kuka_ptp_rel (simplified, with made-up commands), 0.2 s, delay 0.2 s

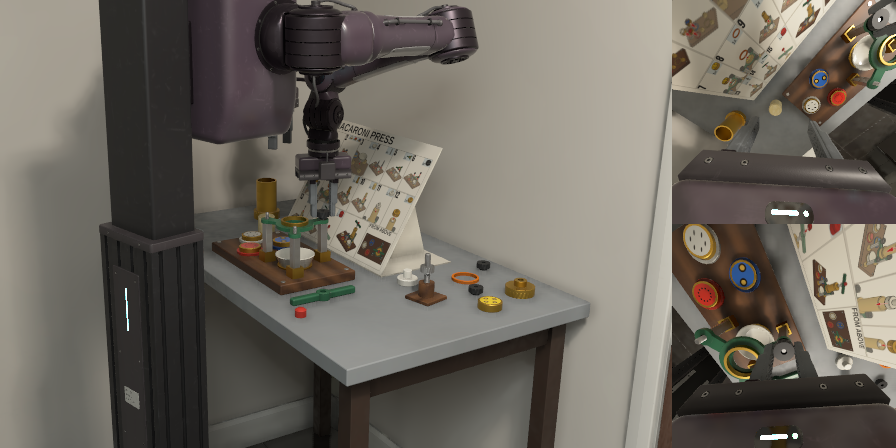R joints 91 14 -111 118 -71 -9 135, 309 -16 134, 1 0 -100, 84 -54 0, 29. L joints 117 51 -119 126 -74 9 95, 387 200 241, 0 0 -100, -92 -38 0, 70. Torso joints 754. Base. Camera -944 -1235 630, 70 66 -29, 69 -72 2

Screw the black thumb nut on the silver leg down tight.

R: GRIP(43.8)
L: PTP_REL {A1 0.00, A2 0.04, A3 -0.01, A4 -0.01, A5 0.00, A6 -0.01, A7 -0.05}
